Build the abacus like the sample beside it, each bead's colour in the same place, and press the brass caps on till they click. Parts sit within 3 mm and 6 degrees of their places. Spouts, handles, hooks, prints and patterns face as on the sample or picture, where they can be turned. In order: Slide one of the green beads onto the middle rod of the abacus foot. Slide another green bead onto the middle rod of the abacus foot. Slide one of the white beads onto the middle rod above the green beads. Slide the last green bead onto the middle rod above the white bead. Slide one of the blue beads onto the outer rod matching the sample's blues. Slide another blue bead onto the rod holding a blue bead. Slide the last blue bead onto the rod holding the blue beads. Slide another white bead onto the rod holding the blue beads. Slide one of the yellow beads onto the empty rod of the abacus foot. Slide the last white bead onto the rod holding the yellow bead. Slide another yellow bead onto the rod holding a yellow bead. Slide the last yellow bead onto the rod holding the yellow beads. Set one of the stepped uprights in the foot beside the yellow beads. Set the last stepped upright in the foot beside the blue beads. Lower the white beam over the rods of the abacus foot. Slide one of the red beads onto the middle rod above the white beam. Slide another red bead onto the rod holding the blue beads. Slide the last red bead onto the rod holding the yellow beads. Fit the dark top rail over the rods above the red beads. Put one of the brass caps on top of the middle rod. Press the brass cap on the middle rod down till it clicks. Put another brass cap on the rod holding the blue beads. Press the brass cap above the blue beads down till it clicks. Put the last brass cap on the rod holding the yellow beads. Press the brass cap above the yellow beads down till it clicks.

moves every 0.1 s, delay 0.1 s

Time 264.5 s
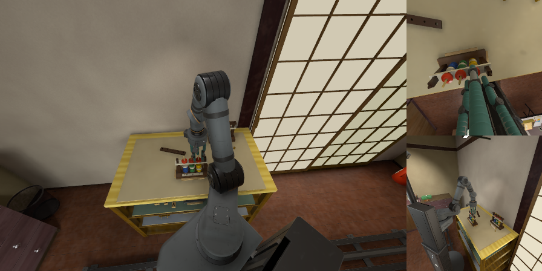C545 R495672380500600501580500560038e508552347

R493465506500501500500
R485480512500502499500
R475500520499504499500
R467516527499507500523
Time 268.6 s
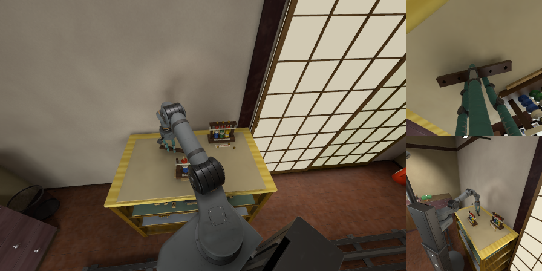C545 R448701419500600501596500529041e470597376

R523460474499494500500
R527464470499493499500
R529467467499492499500e526461477
R529469466498492499500
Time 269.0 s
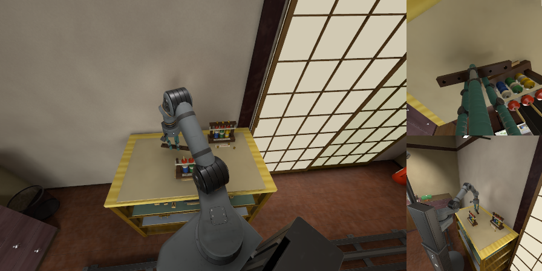C545 R457684408499600502593500537041e479575368

R530470466498492499500
R530470467498492499500
R529471466498492499500
R530470466499492499500
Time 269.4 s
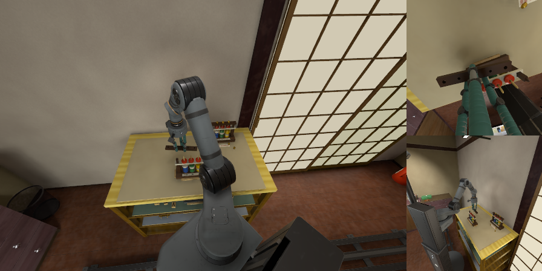C545 R468673396499600502589500546041e491560356

R530472467499493499500
R526480471498494499500
R521491476498495499500
R514505484
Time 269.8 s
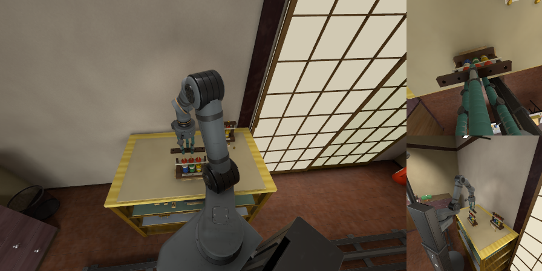C545 R481661381500600502583499556041e502550341

R508514491
R503512497
R500505500
R500501500
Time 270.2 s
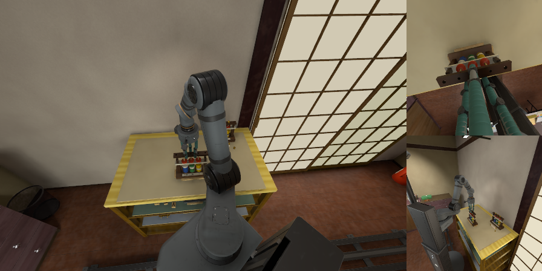C545 R485665377501600500582499557041e504549340

hold
hold
R500504500
R500509500
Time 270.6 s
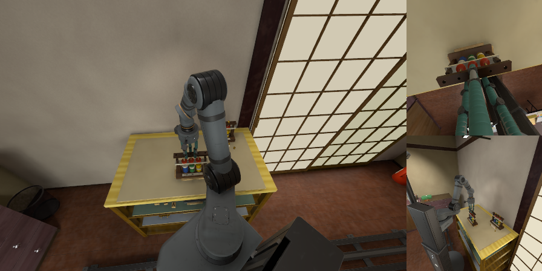C545 R485665377500600500582499557041e504550340

R500511500
R500510500
R499509500
R500509500
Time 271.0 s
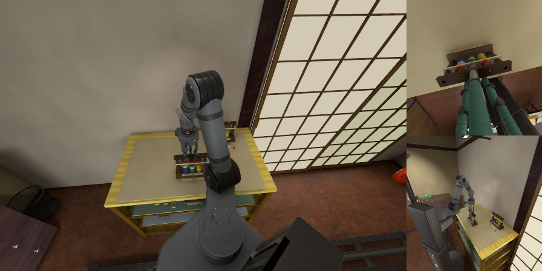C545 R485670377501600500582499557040e503551343

hold
R500501500
R500500500
hold
R500500500500500501514
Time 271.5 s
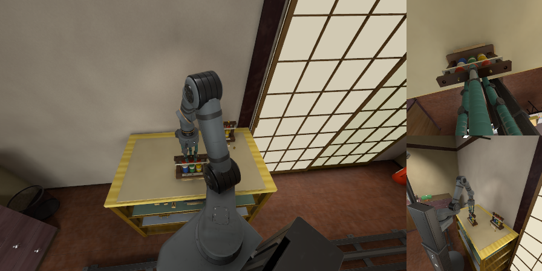C545 R485672377500600500582499557040e502552345

hold
R500500500500500500500
R500500500
hold
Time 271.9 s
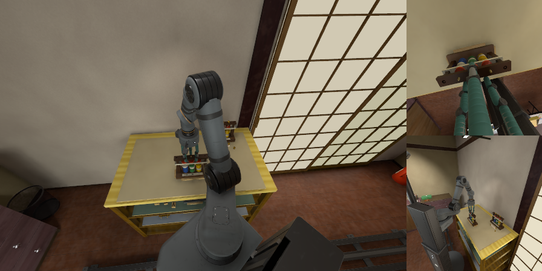C545 R485672377500600500582500557055e502552345

hold
R500489500
R501478501
R504472505
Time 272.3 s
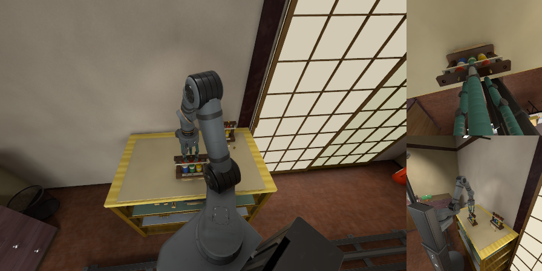C545 R485670377500600500582500557055e503551343

R509474511
R517489521
R525505531500500500477
R529516537
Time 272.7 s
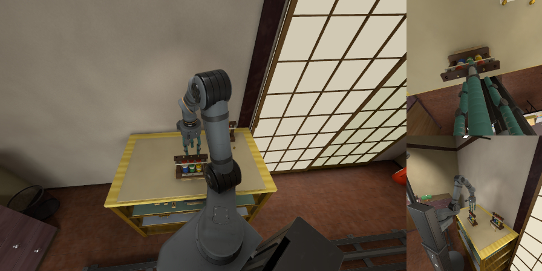C545 R489660383500600501582500557055e508549341

R531520539
R532522539
R532522540
R532522541
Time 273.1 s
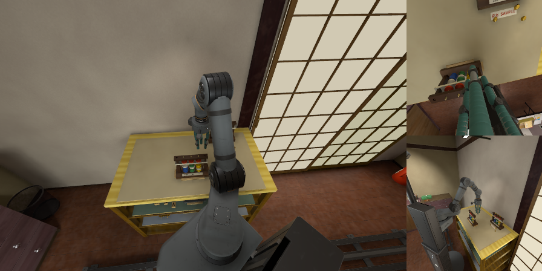C545 R502668398500600500582500557032e512556355

R532523540
R533523540
R532523540
R531526539
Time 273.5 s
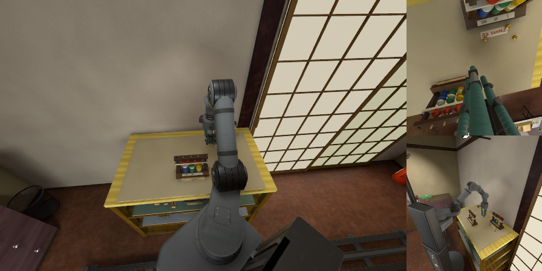C545 R516678415500600500582500557032e519568369

R528531536
R523538530
R517543523
R510539513
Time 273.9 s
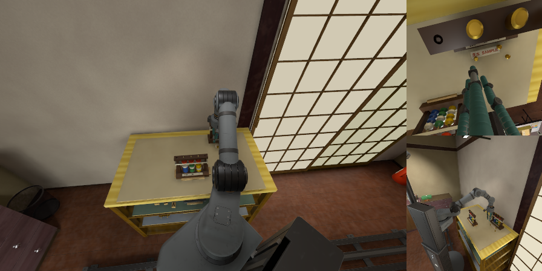C545 R528691430500600499582501557032e526586381

R503529506
R500516503
hold
R500501501
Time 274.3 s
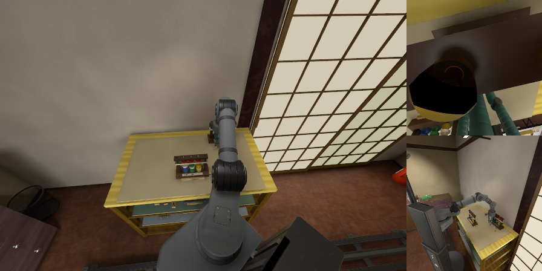C545 R531704433500600500582500557032e527597385

hold
hold
hold
R499506500
R500512500
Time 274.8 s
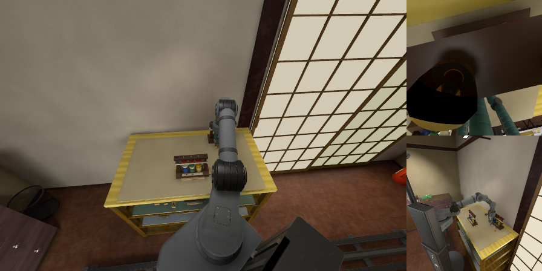C545 R531704434500600501582499557032e527597385

R500516500
R500515501500500500468
R500510500
R500504500
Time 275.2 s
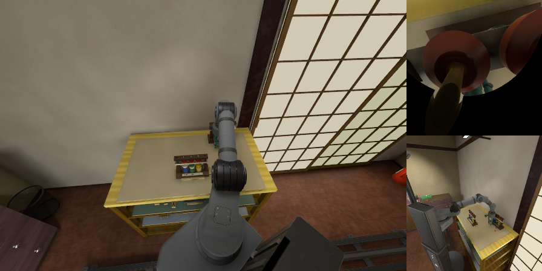C545 R531710434500600501582500557031e527601386

hold
hold
hold
hold
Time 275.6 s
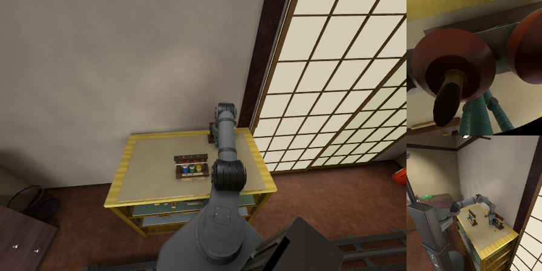C545 R531711434500600501582500557015e527602386

hold
R500491499
R498480498
R494468492
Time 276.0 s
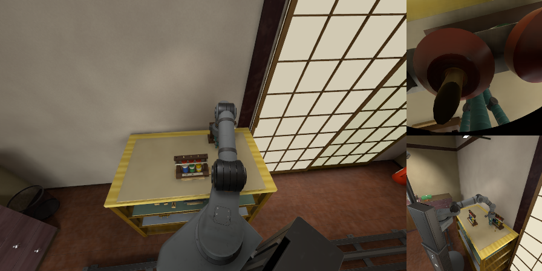C545 R531710434500600501582499557015e527601386

R488461486
R482461478
R477465472e490461479
R474470468
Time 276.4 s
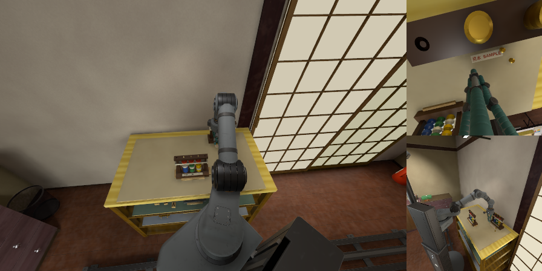C545 R526695428500600502582499557015e524585380

R473473466
R471475465
R469476464
R470476464
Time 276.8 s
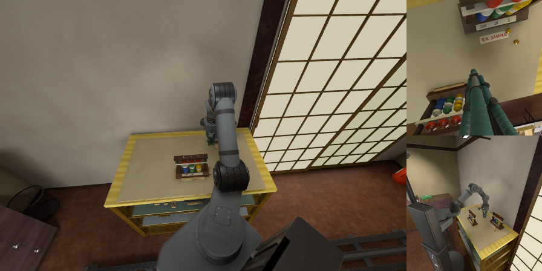C545 R514683414500600502582499557015e518569369

R471477464
R471477464
R470476464
R470476465
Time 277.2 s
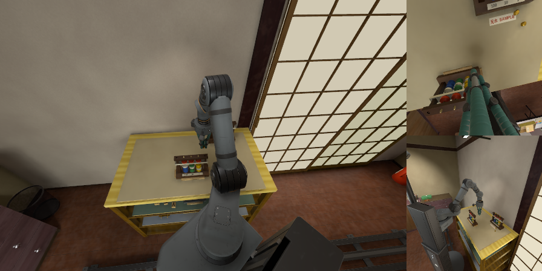C545 R502672399500600502582499557015e512558356

R471477465
R474482468
R477489473
R484501482
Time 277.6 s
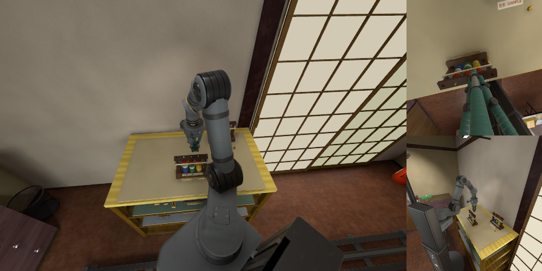C545 R491663386500600502582499557015e507550343

R491511490
R496511496
hold
hold
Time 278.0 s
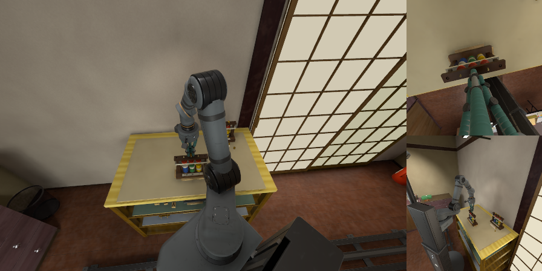C545 R485665379500600501582500557015e504550341

hold
hold
R501504500
R501508500
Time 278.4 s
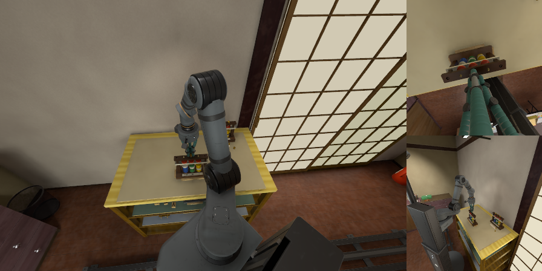C545 R485665379500600501582500557015e504550341

R501509500
R500508501
hold
R500501500
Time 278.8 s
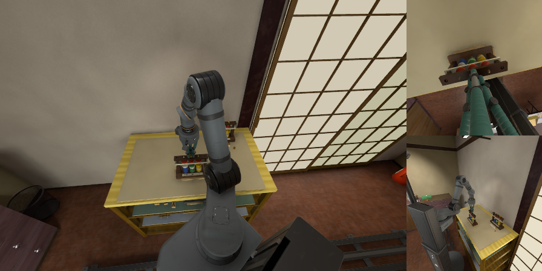C545 R485668379500600500582500557015e503551344

hold
hold
R500501500500500500511
hold
hold
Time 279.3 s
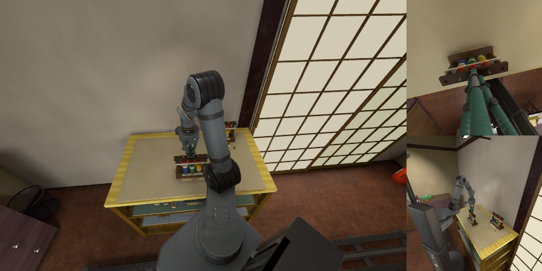C545 R485669379500600501582500557015e503551344

hold
hold
hold
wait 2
R500493500
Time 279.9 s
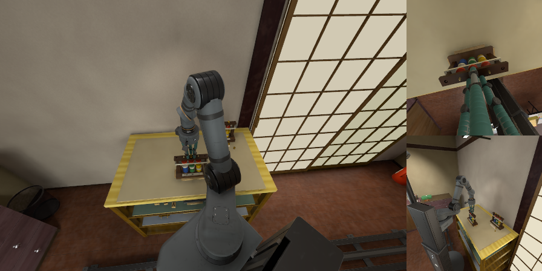C545 R485669379500600501582500557026e503551344

R500488500500500500474
R500490499
hold
R499499500
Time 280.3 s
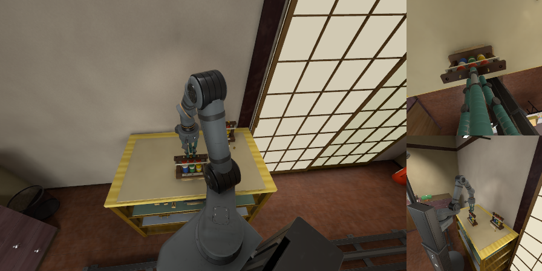C545 R485665379500600501582500557022e504550342

hold
hold
hold
hold
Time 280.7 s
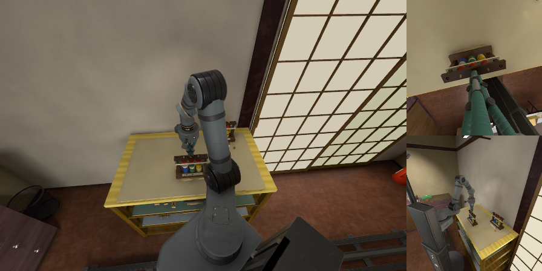C545 R485665379500600501582500557002e504550341

hold
R500506500
R500511500
R500514501
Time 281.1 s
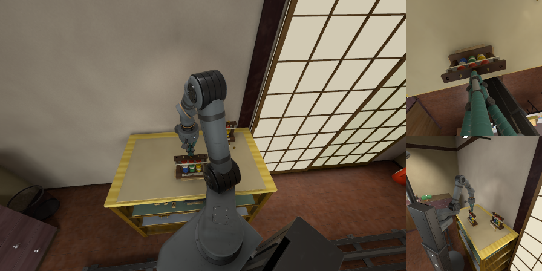C545 R485666379500600501582500557002e504550342

R500514501
R500515501
hold
hold
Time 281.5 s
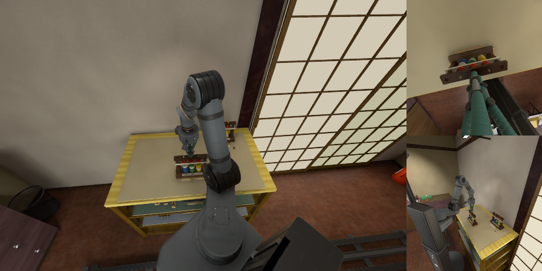C545 R484667380499600502582500557002e503551345

R500505501
R501494502
R505481504
R512473506
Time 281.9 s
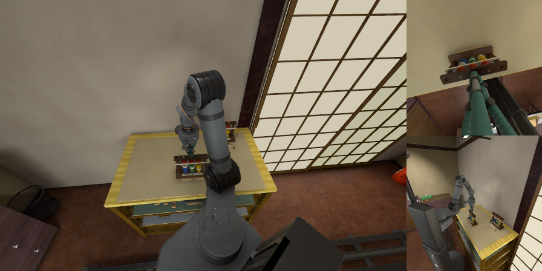C545 R485666379500600501582500557002e504550342

R522483513
R531499521500500500530
R537511527
R540516529
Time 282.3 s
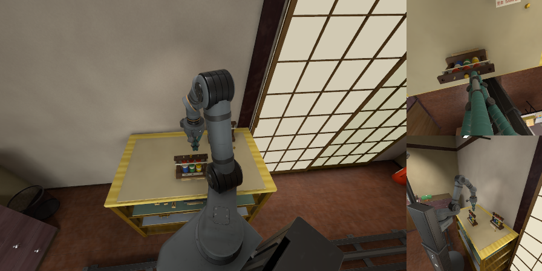C545 R493660385500600501582500557004e510549342

R542517528
R542517528
R541517529
R542518529
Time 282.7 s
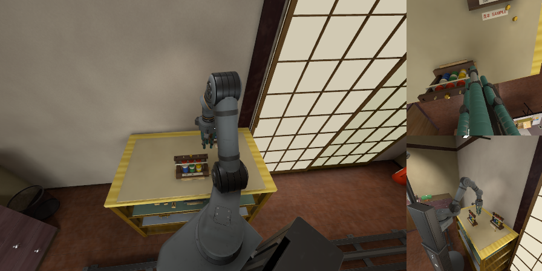C545 R509666395500600500582500557031e518555353

R542518528
R541517528
R541517529
R542517529
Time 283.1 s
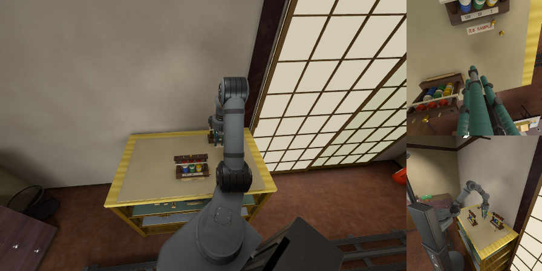C545 R529675409500600500582500557032e528563363

R542517529
R541518529
R539523528
R536528526
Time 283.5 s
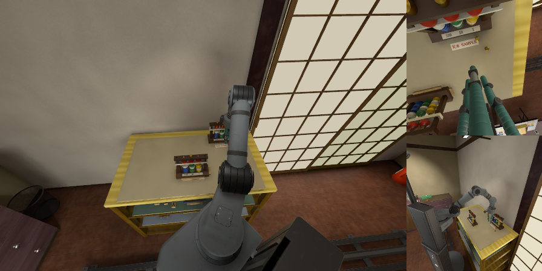C545 R545681420500600500582500557032e539576373

R529535521
R521539515
R511536510
R504527505
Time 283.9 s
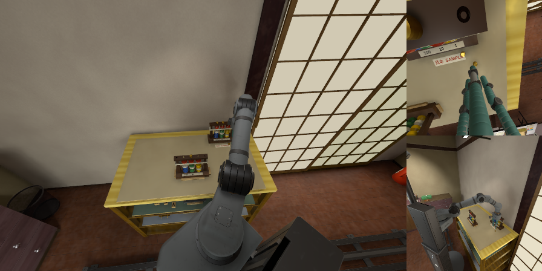C545 R561697429499600500582501557032e547594380

R500515503
hold
hold
R499500500
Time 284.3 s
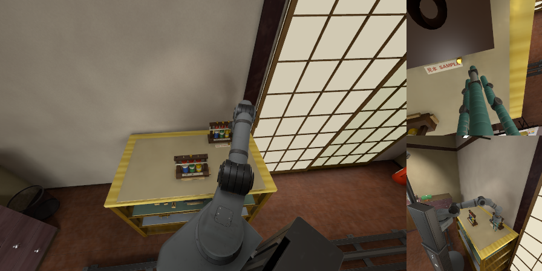C545 R562704431500600500582500557032e548601382

hold
hold
R500506500
R500512500
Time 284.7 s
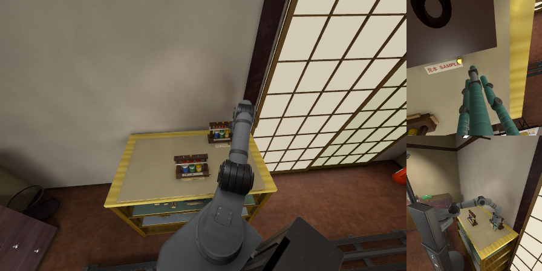C545 R562704431500600501582499557032e547600382

R500516500
R500515501500500500468
R500510500
R500504500
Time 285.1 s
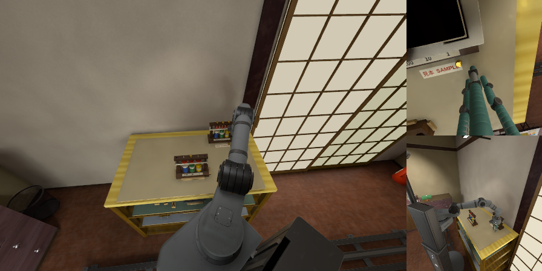C545 R562711431500600501582500557029e548605383

hold
R500501500
hold
hold
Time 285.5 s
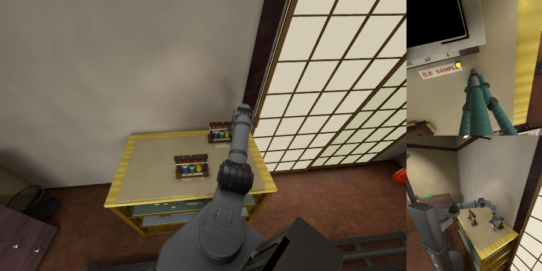C545 R562711431500600501582500557015e548606383

hold
hold
R499490499
R497479498
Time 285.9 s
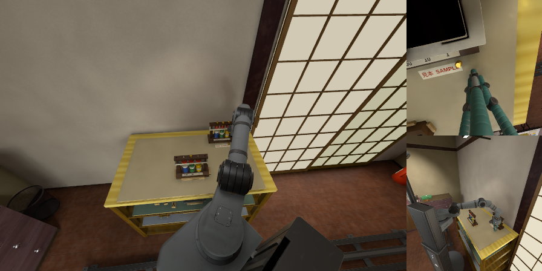C545 R562711431500600501582500557015e547606383

R490467494
R481461488e490459489
R470461482e485456486
R463467477
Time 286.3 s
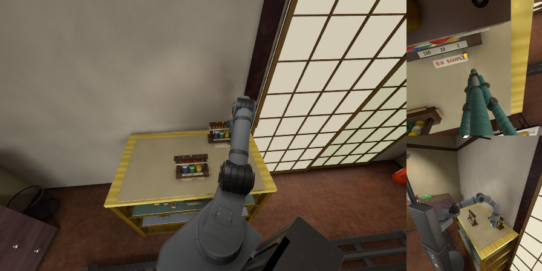C545 R556696428500600502582499557015e545592380

R459474474
R457478473
R456480473
R456481473
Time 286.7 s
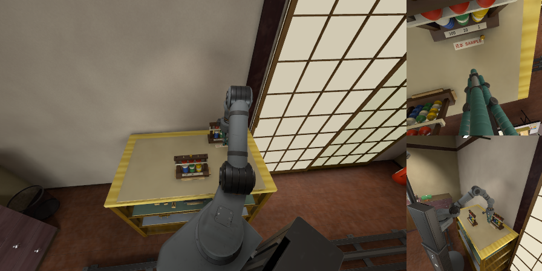C545 R538685417500600502582499557015e535575372

R456481473
R457480474
R457480474
R456480473
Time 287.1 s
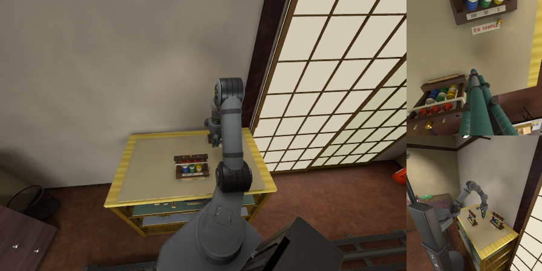C545 R522678407500600502582499557015e524563363

R456481473
R457481474
R457481474
R457480474
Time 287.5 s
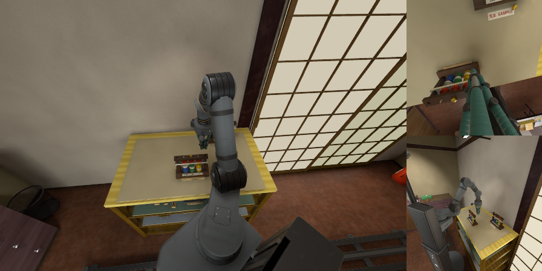C545 R501668394500600501582499557015e513555353

R457480473
R457482474
R461489476
R468498480
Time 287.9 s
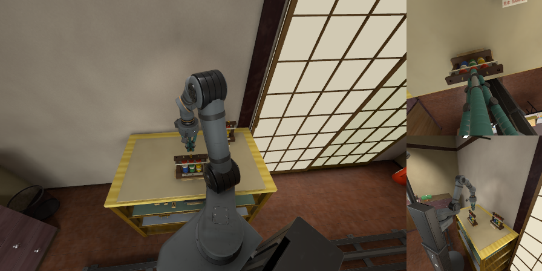C545 R484661384500600501582499557015e505550342

R479509487
R489517494
R496513498
R499505500
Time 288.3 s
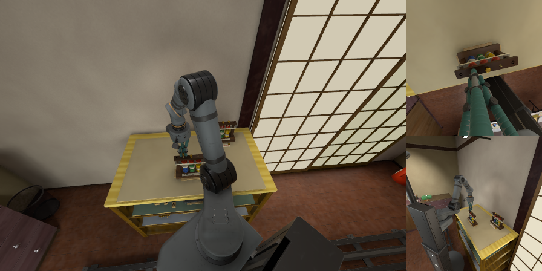C545 R474665378500600500582500557015e498550341

hold
hold
hold
R500504501
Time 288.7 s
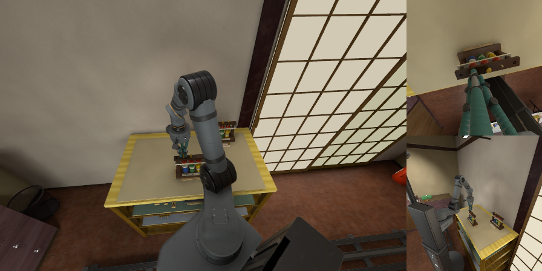C545 R474665378500600501582500557015e498551342

R501507500
R501509500
R500508500
hold
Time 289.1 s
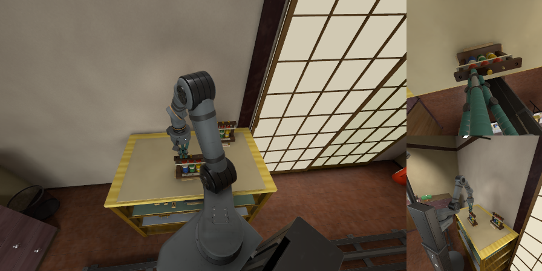C545 R474668378500600501582500557015e497552343

R500501500
hold
hold
R500501500500500500511
hold
